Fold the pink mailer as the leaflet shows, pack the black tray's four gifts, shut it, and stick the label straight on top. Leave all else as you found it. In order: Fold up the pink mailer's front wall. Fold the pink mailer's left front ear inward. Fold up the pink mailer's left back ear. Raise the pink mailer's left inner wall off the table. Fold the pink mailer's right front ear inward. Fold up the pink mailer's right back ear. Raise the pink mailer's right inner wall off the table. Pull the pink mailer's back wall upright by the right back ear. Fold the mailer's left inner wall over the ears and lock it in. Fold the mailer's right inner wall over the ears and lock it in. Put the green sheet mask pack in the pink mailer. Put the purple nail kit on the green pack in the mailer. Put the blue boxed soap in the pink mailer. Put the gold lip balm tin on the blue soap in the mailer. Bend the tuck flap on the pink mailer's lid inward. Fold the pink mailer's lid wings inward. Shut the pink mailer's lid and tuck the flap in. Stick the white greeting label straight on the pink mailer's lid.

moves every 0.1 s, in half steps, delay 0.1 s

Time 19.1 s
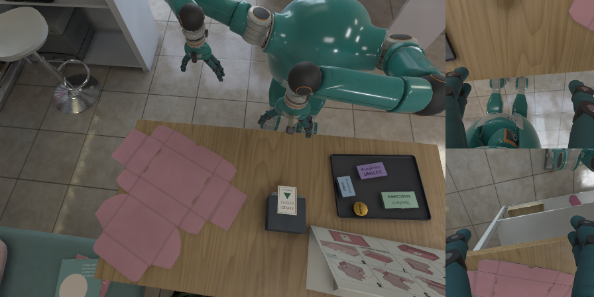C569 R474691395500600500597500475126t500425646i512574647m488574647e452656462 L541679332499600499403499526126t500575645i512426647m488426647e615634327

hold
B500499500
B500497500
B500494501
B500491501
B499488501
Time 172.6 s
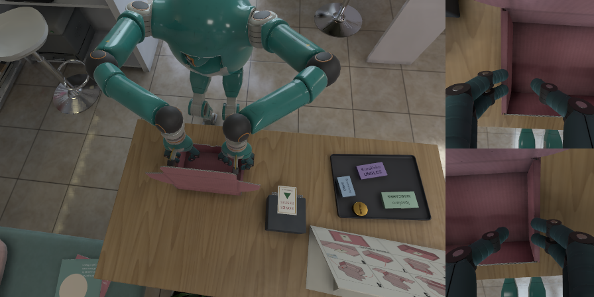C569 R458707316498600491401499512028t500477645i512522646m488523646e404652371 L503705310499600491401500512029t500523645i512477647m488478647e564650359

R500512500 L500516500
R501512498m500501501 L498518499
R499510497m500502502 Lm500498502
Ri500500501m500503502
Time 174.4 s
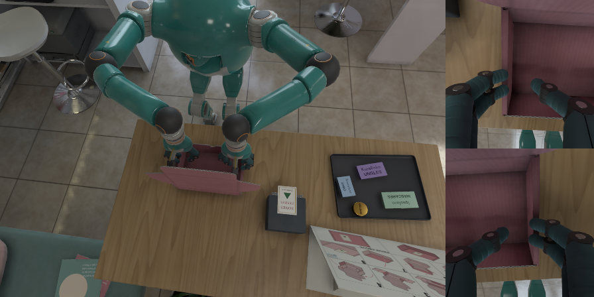C569 R458708316498600491401499512025t500477645i512521646m488519645e403653370 L503705310500600491401501512029t500523645i512477647m488478646e564650359

Ri500504501 Lm500495503
R494512498t500495500i500508501m500520504 L501512498t500504500i500496500m500491503
R492476499t500494500i500511501m500523504 L510476497501498503500t500513500i500488500m500480502
R481438503i500512501m500524504 L523440496501492503500t500520500i500480500m500469500
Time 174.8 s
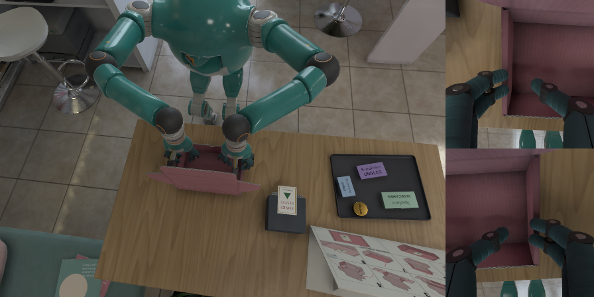C569 R458708316498600491401499512027t500476645i512521646m488520645e403653370 L503705310500600491401501512030t500524645i512477647m488478647e564650359

R459426522498506499500i500504500m500505500e460454525 L540436497499480504500t500519500i500481500m500479498e522474521
R434448542498514499500i500499500m500491498 L555464498501468503500m500491498e528484522
R419470552498518499500i500497500m500488498 L560486496504464501500m500501499e531494521
R415482552497518501500 L556496494504464501500
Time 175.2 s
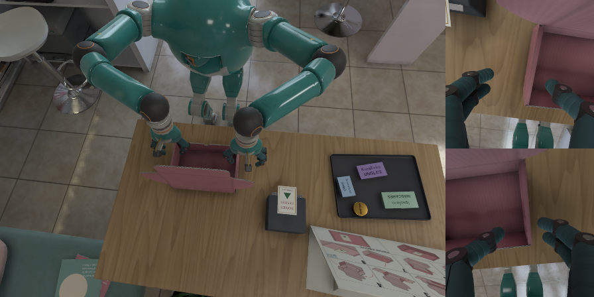C569 R449696321498600490401499517045t500471645i512531647m488537648e394645375 L512694310499600492400499497073t500544646i512457647m488452647e568646363

R414484554497518501500m500496499 L555498496501462503500
R416484555497518501500i500499500 L557498497502462501500
R416484555499518502500 L557498497504462501500
R416486555499518502500 L558498495504462501500
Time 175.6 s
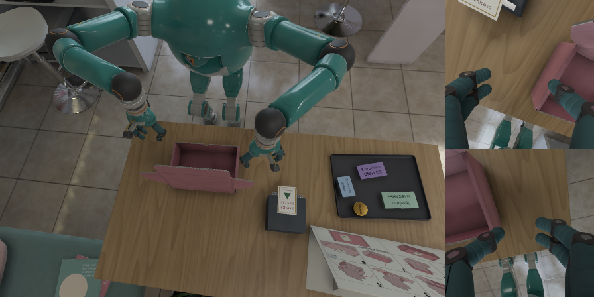C569 R430691333496599488405500530040t500471645i512528647m488528647e374642385 L524694309499600494405497469075t500546646i512455647m488454647e574646367

R417486553499518502500 L556498494504464501500
R415484552499518502500e436496569 L555496496502464501500
R414484554497518501500e441498573 L557496497502462501500
R415486557497518501500e441504578 L557496497501462503500
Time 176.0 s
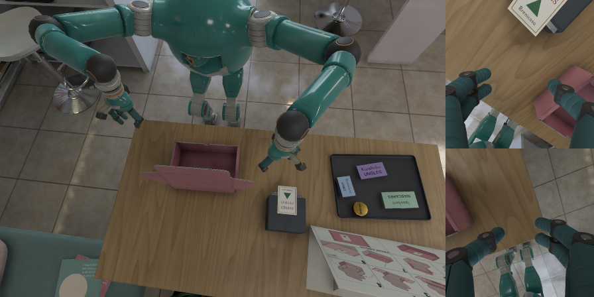C569 R412688345493599487410499543040t500471645i512528647m488528646e359642399 L537693308499600496417497444075t500546646i512455647m488454647e579648370

R416486555500516500500 L555496496503464503500
R417486553500518500500 L555498496504464501500
R417486553499518502500 L558498495502462501500
R419484552499516502500 L558498495502462501500
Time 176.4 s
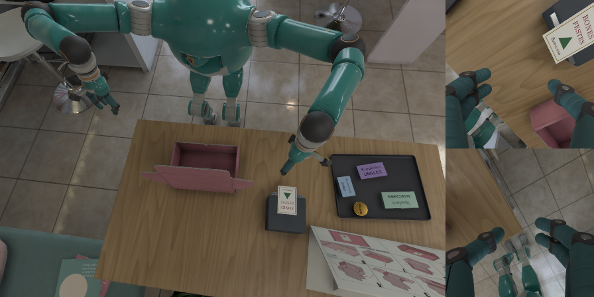C569 R393685357491599487416500555040t500471645i512528647m488528646e347644417 L549692307498600498437497423075t500546646i512455647m488454647e584648374

R436488541499514502500 L557498497504464501500
R457494528499510502500 L555498496504464501500
R478496513 L556498494502462501500
R492498503 L558498495502462501500
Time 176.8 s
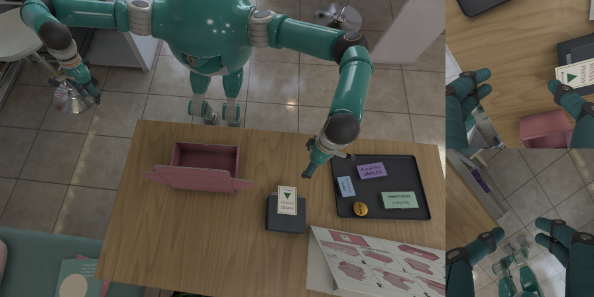C569 R379682366489598486423500563040t500471645i512528647m488528646e341647430 L562691306497600499461498408075t500546646i512455647m488454647e586649376

L557498497504464501500e504496510
L553496497504466501500
L542496497501472503500
L531500497500480500500
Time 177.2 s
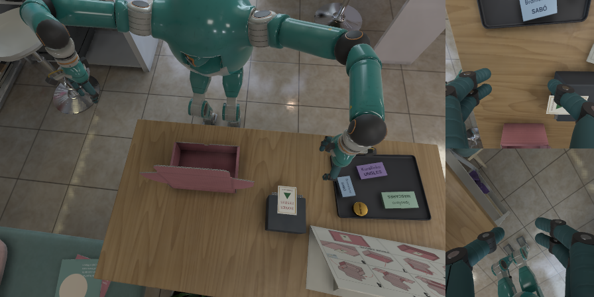C569 R378682366488598486423500564040t500471645i512528647m488528646e341647430 L574691305495600500488500401075t500546646i512455647m488454647e587649377

L516500498500490500500
hold
hold
hold
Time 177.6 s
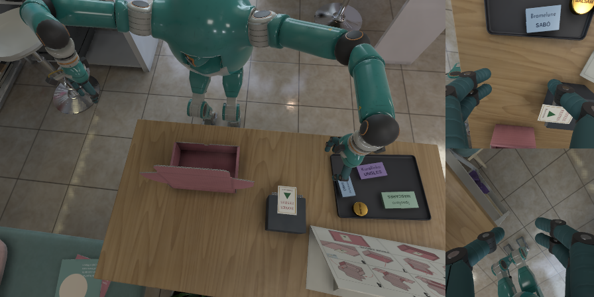C569 R378682366488598486423499564040t500471645i512528647m488528646e341647430 L578691305494600500498500400075t500546646i512455647m488454647e588649378

hold
hold
B502504501
B504510501
L503502499 B505515501
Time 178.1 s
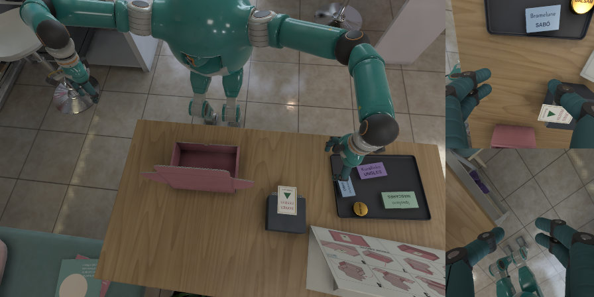C569 R378682366488598486423500563040t500471645i512528647m488528646e342647430 L578690305495600500497500400075t500546646i512455647m488454647e588649377

B506519502
B508523503
B510527503
B511530503
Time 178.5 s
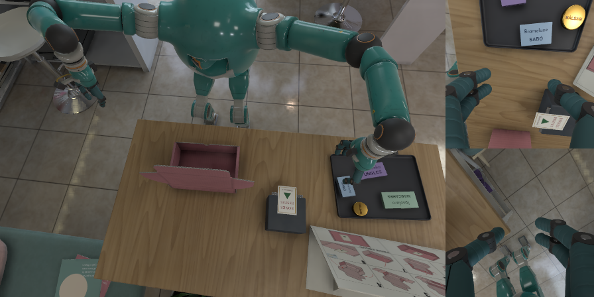C569 R386682362488598486422500563040t500471645i512528647m488528646e349647425 L587690302495600500498500400075t500546646i512455647m488454647e596649374

B511533503
B512535504
B513536504
B513536504
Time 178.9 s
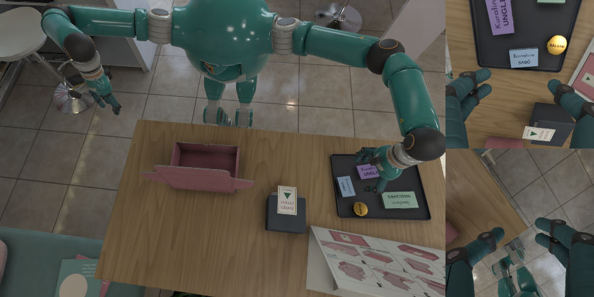C569 R400682353489598486422500562040t500471645i512528647m488528646e363647416 L602690296495600500499500400075t500546646i512455647m488454647e610649368

B512536504
B512536504
B512535504
B512532503
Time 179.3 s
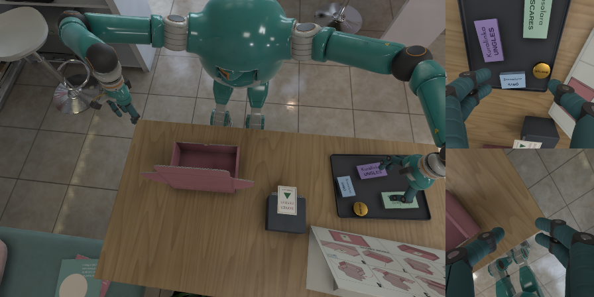C569 R417682344489598486421500561040t500471645i512528647m488528646e378647407 L619691289494600500500500400075t500546646i512455647m488454647e626649362

B511529503
B509526503
B507523503
B506518502
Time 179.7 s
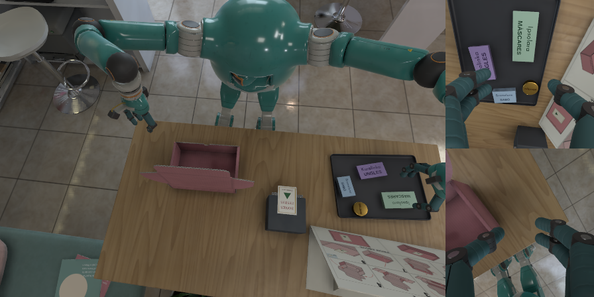C569 R430682336489598486420499560040t500471645i512528647m488528646e391647399 L633691283494600500501500400075t500546646i512455647m488454647e639649356

B505514501
B503509501
hold
hold
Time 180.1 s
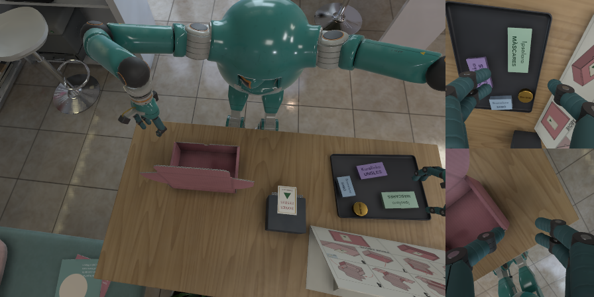C569 R437682333489598486420499560040t500471645i512528647m488528646e397647395 L640691281494600500502500400075t500546646i512455647m488454647e646649354

hold
hold
hold
hold
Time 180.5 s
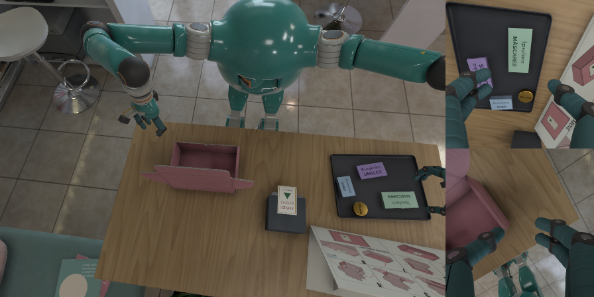C569 R437682333489598486420500560040t500471645i512528647m488528646e397647395 L640691281494600500502500400075t500546646i512455647m488454647e646649354

hold
L503546503
L507588505
L509584506
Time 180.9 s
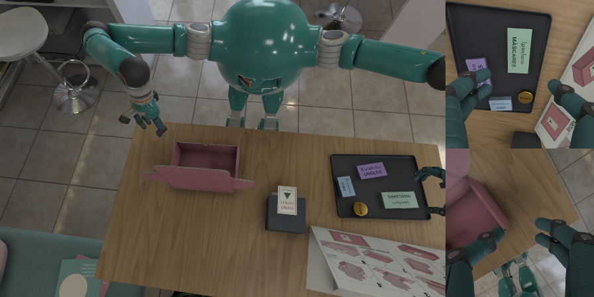C569 R437682333489598486420500560040t500471645i512528647m488528646e397647395 L640694281495600500501500400075t500546646i512455647m488454647e647651354

L505556504
L501528503
hold
hold
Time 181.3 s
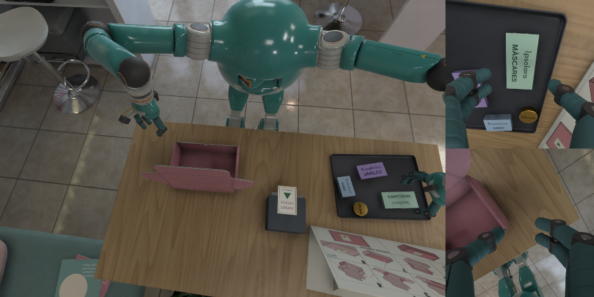C569 R437682333489598486420500560040t500471645i512528647m488528646e397647395 L641708282495600500502500400075t500546646i512455647m488454647e650654356

hold
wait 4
L504524501t500499500i500501500
L504550501t500495500i500503500m500503500
L504560501t500497500
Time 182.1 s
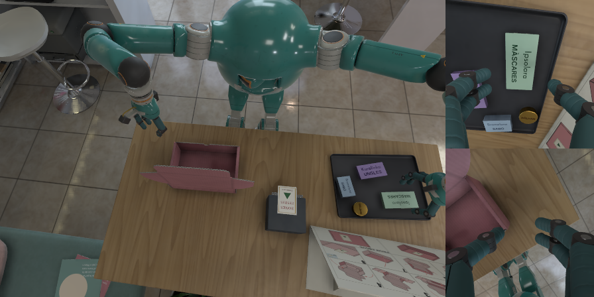C569 R437682333489598486420500560040t500471645i512528647m488528646e397647395 L641710282495600500502500400075t500546646i512455647m488454647e650655357

L503556499500498500500i500502500m500502500
L502544501t500494500i500505500m500505500
L500530500t500498500i500501500m500501500
L500516500t500501500m500501500
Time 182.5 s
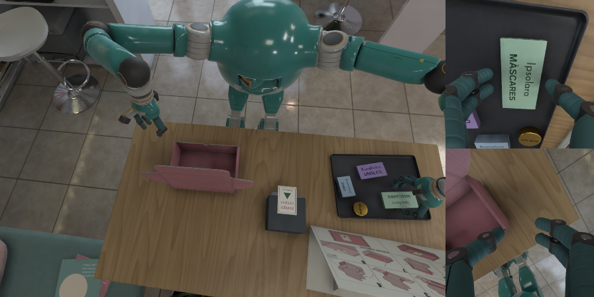C569 R437682333489598486420499560040t500471645i512528647m488528646e397647395 L642721282495600500502500400068t500542646i512458647m488457647e651658356

Lt500503500
hold
hold
Lt500496500i500504500m500504500
Lt500495500i500505500m500505500
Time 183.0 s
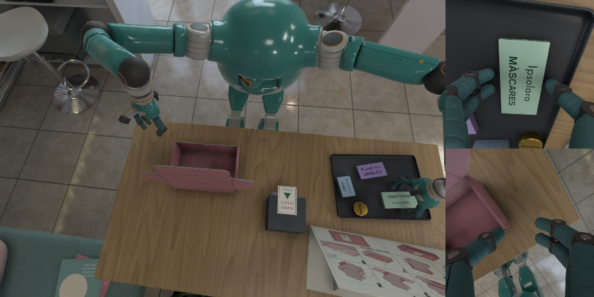C569 R437682333489598486420500560040t500471645i512528647m488528646e397647395 L642723282495600500502500400067t500543646i512459647m488458647e651658356

Lt500495500
Lt500495500i500505500m500505500
Lt500495500i500505500m500505500
Lt500495500i500505500m500505500
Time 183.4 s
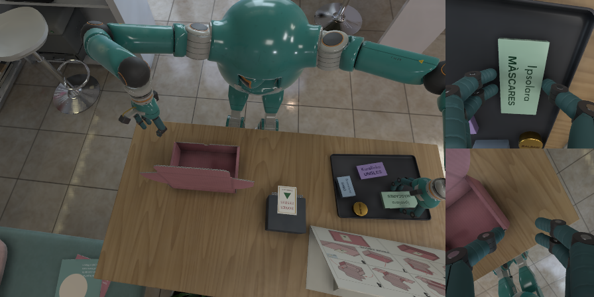C569 R437682333489598486420500560040t500471645i512528647m488528646e397647395 L642723282495600500502500400057t500537646i512463647m488464647e651658356

Lt500495500i500505500m500505500
Lt500500499i500505500m500500499
Lt500499500i500501500m500501500
Lt500495499i500502500m500504499
Lt500491498i500504499m500506499
Lt500489498i500506499m500508499
Li500507499
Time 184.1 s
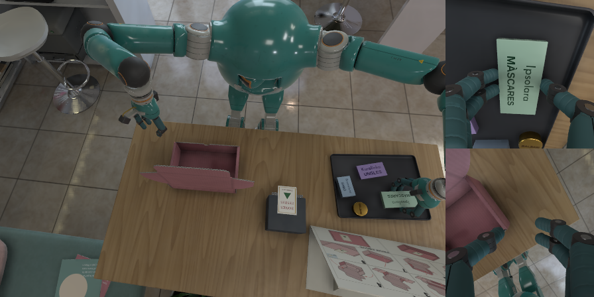C569 R437682333489598486420500560040t500471645i512528647m488528646e397647395 L642723282495600500502500400051t500534645i512466647m488466647e651658356

Lt500491499m500508499
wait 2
L500498500
L500480500
L500456500
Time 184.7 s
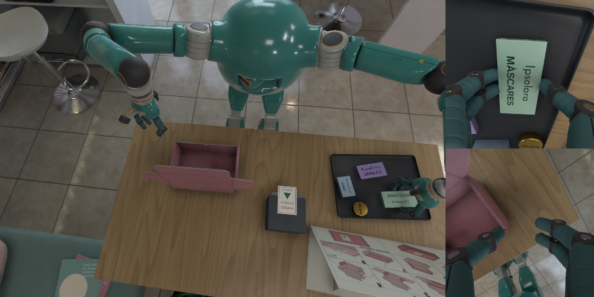C569 R437682333489598486420499560040t500471645i512528647m488528646e397647395 L642723282495600500502500400050t500533646i512466646m488466647e651658356

L494426500e493474502
L482408502e491472501
L456412508500502500500e492476499
L429432515
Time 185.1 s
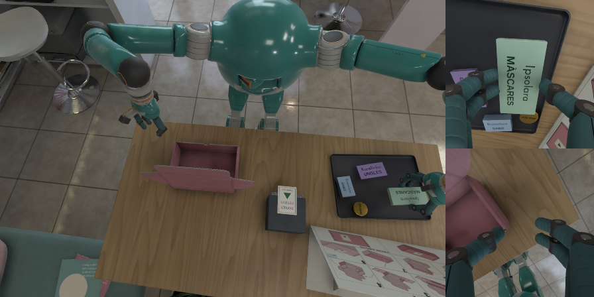C569 R437682333489598486420499560040t500471645i512528647m488528646e397647395 L639706283494600499502500400050t500533646i512466646m488466647e650654357

L409458518501502498500
L399482520
L397494521502504501500
L395498521
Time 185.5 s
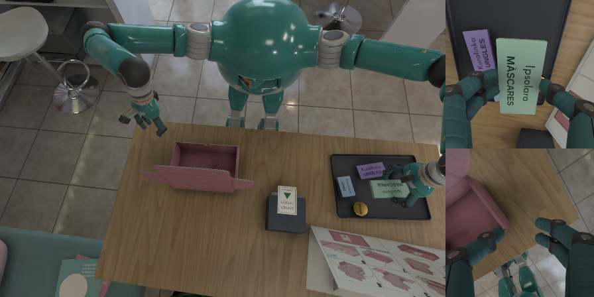C569 R437682333489598486420499560040t500471645i512528647m488528646e397647395 L619698287496600500501500400050t500533646i512466646m488466647e649651356

L395500521e478484480
L394500523500502500500
L394500523
L395500521499502502500
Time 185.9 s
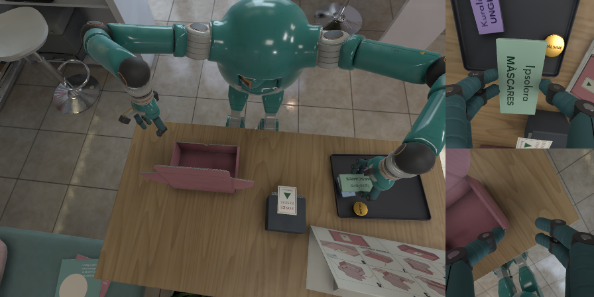C569 R437682333489598486420499560040t500471645i512528647m488528646e397647395 L596698292496600500499500400050t500533646i512466646m488466647e644648352

L395500521
L397500521502502501500
L395500521502504501500e446482463
L395500521e440478466
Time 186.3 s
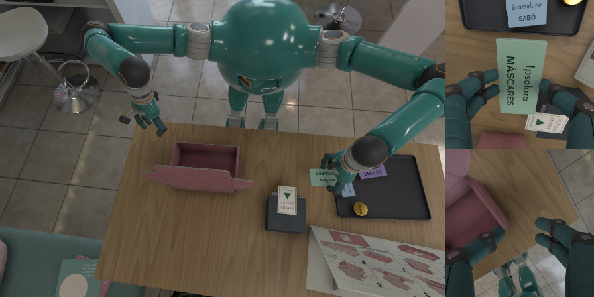C569 R437682333489598486420499560040t500471645i512528647m488528646e397647395 L572698296495600500497500400050t500533646i512466646m488466647e635646344

L397500521500502500500
L397500521
L395500521499502502500
L395500521499504502500
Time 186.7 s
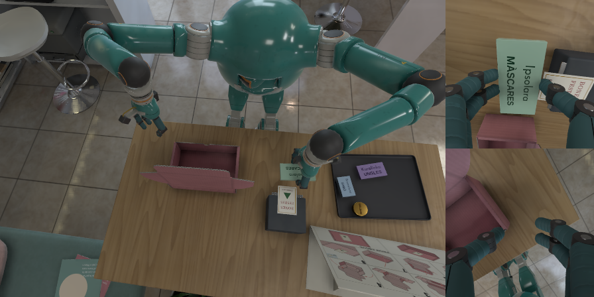C569 R437682333489598486420499560040t500471645i512528647m488528646e397647395 L549698301495600501496500400050t500533646i512466646m488466647e620642336

L395500521e416484478
L395500521500502500500
L394498523
L397500521499502502500
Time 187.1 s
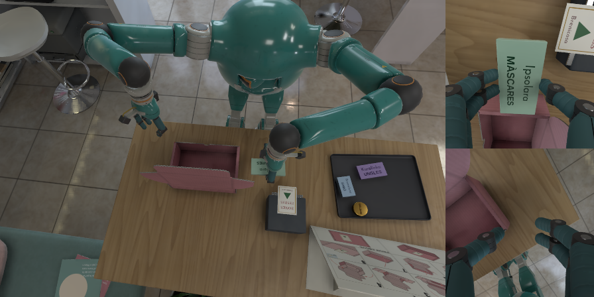C569 R437682333489598486420499560040t500471645i512528647m488528646e397647395 L526699306496600501493500400050t500533646i512466646m488466647e602639331

L397500521499504502500
L395500521
L395498521
L399498520499502502500
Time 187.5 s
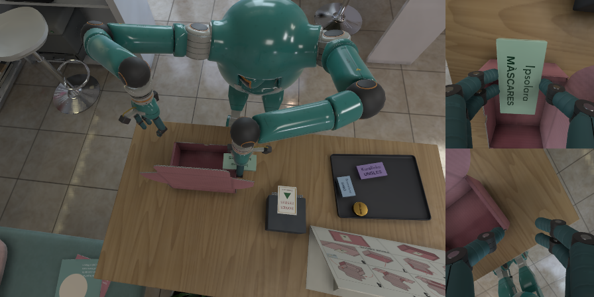C569 R437682333489598486420499560040t500471645i512528647m488528646e397647395 L503699311495600501492500400050t500533646i512466646m488466647e581640329

L420500518
L445500513
L473500504
hold
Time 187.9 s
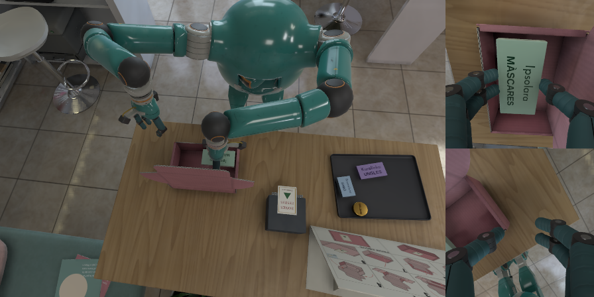C569 R437682333489598486420499560040t500471645i512528647m488528646e397647395 L487698314495600501491500400050t500533646i512466646m488466647e564641331

hold
L502500501
L500504500
L499526491
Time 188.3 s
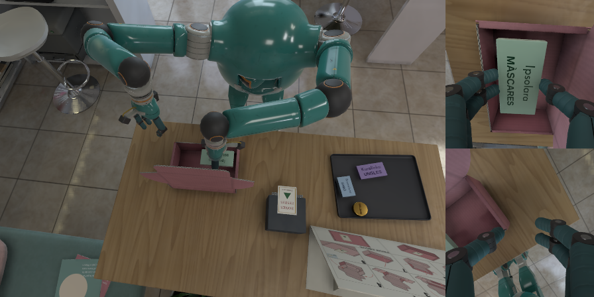C569 R437682333489598486420499560040t500471645i512528647m488528646e397647395 L487699314494600501491500400050t500533646i512466646m488466647e563642331

L498552484
L500564485
L499566491e497526490
L499566497e492522493
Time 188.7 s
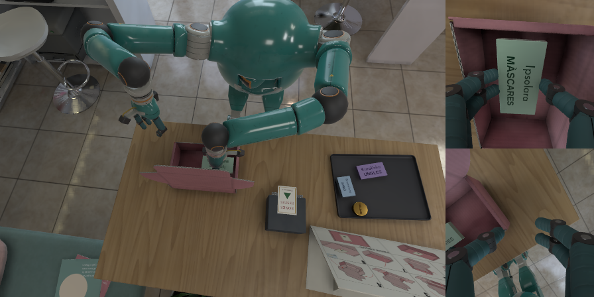C569 R437682333489598486420499560040t500471645i512528647m488528646e397647395 L487710311494600501491500400050t500533646i512466646m488466647e562647329

L500564500e495526491
L500550500
L500534500
L500516500
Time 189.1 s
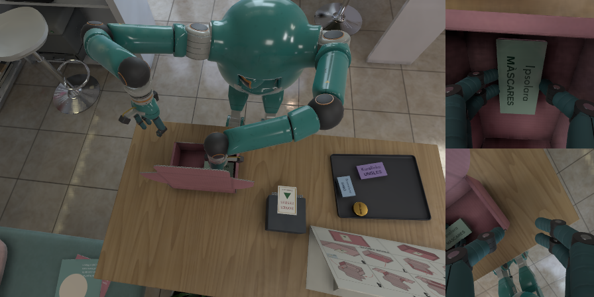C569 R437682333489598486420499560040t500471645i512528647m488528646e397647395 L486722311494600501491500400050t500533646i512466646m488466647e562652328

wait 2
Lt500493498i500505499m500506499
L500500500t500498500i500502500m500502500
Lt500501500i500499500m500499500
Lt500502500i500498500m500498500
Lt500503500i500496500m500496500
Lt500504500i500495500m500495500
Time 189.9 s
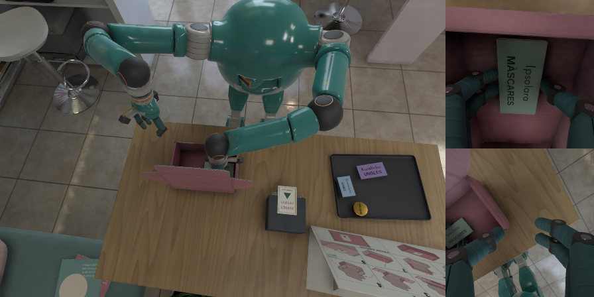C569 R437682333489598486420499560040t500471645i512528647m488528646e397647395 L486723311494600501491500400053t500535646i512465646m488465647e562653327

Lt500508500i500492500m500492500
Li500494500m500494500
hold
hold
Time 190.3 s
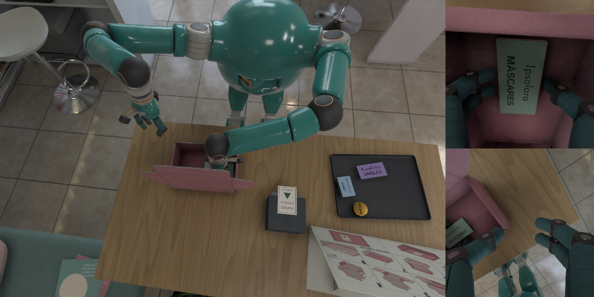C569 R437682333489598486420499560040t500471645i512528647m488528646e397647395 L486723311494600501491500400067t500542646i512458646m488458647e562653327

hold
hold
L500494500
L500456500
L500416504
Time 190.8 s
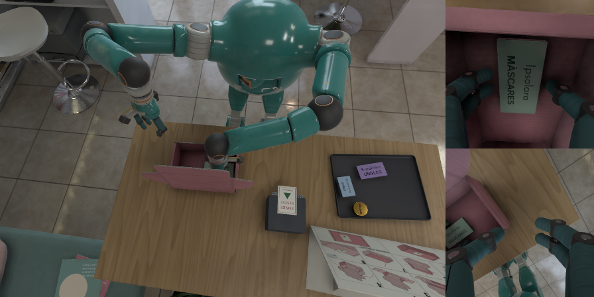C569 R437682333489598486420499560040t500471645i512528647m488528646e397647395 L487722311495600501491500400070t500544646i512457646m488457647e562653327

L502398512
L510402519
L538422519
L570446513500496500500
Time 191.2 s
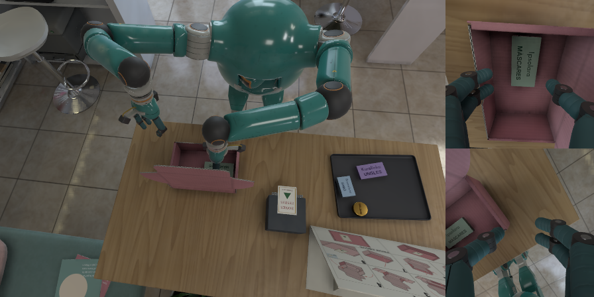C569 R437682333489598486420500560040t500471645i512528647m488528646e397647395 L488701314494600500491500400070t500544646i512457646m488457647e563643331

L591470504500494500500
L601486499500494500500
L603498496502494501500
L604502494502496501500e600494508
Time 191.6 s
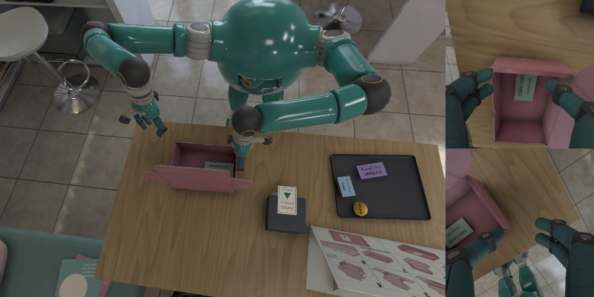C569 R437682333489598486420500560040t500471645i512528647m488528646e397647395 L509695315493600500495499400070t500544646i512457646m488457647e583637330

L604502494502496501500
L604500494500494500500
L604500494501494498500
L604500494501494498500
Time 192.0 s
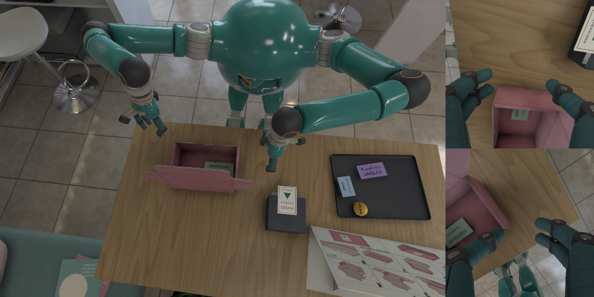C569 R437682333489598486420500560040t500471645i512528647m488528646e397647395 L531695313492600499499499400070t500544646i512457646m488457647e605637333

L602500493502494501500
L602500493502496501500e587512541
L604500494500496500500e580510547
L604500494500494500500
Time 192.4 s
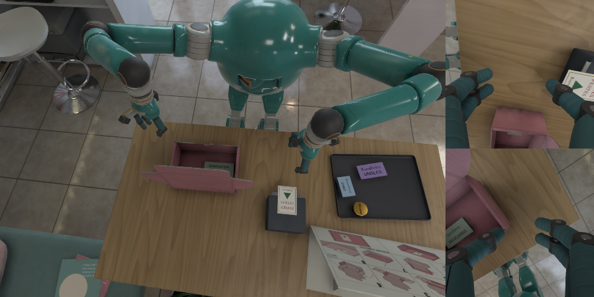C569 R437682333489598486420500560040t500471645i512528647m488528646e397647396 L554695312492600500503500400070t500544646i512457646m488457647e625640340

L602502493500494500500
L602502493500494500500
L601500495500494500500
L603500496500494500500
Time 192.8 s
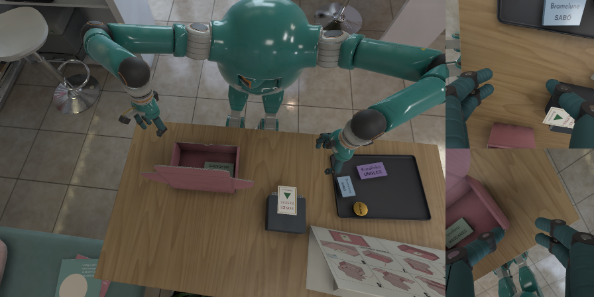C569 R437682333489598486420500560040t500471645i512528647m488528646e397647395 L577696311491600499507500400070t500544646i512457646m488457647e642644352

L604500494500496500500
L604502494500496500500
L602504493500494500500
L600508492500494500500
